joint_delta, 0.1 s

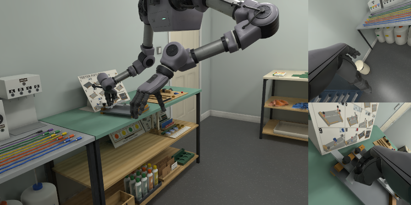R joints -11 24 75 -5 -87 127, 239 -556 77, 0 1 -100, -59 -81 -1, 24, tips 14 27 124, 22 64 125, 5 67 125, -12 43 56, -28 40 50. L joints -47 61 130 7 -43 56, 321 390 278, 0 0 -100, -100 0 0, 96, tips 15 12 123, 26 -105 124, 5 -106 125, -16 -106 122, -40 -102 103. Torso joints 783. Base. Camera 647 1191 541, -38 -89 -26, -91 41 -4

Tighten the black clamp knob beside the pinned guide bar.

R418504559425640349504t499499500i500504500m500502500r500500500l500500500 L502498500502499497500 B500500500
